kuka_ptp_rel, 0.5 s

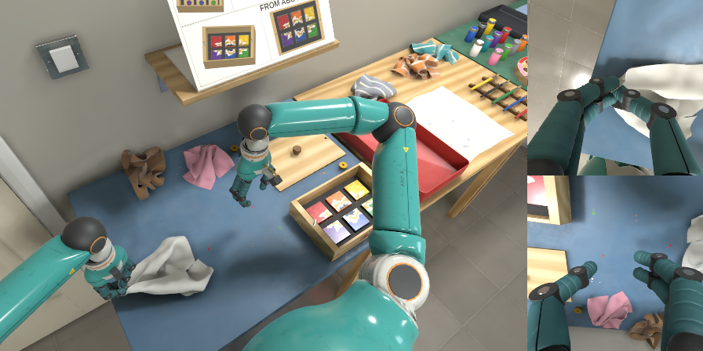R joints 142 73 -84 110 116 -94 -31, 460 -156 150, 0 0 -100, -17 99 0, 45, tips 0 -31 145, 12 31 146, -12 30 146. L joints 128 81 -83 119 -76 86 -6, 462 210 58, 2 0 -100, 33 -95 0, 0, tips 0 6 145, 12 -3 146, -12 -5 146. Torso joints 313. Base. Camera 33 137 862, 50 -38 -78, -56 -82 3

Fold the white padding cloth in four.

R: GRIP(45.0)
L: PTP_REL {A1 -2.49, A2 3.18, A3 -0.23, A4 -0.97, A5 -0.51, A6 -0.27, A7 -6.41}
L: GRIP(0.3)
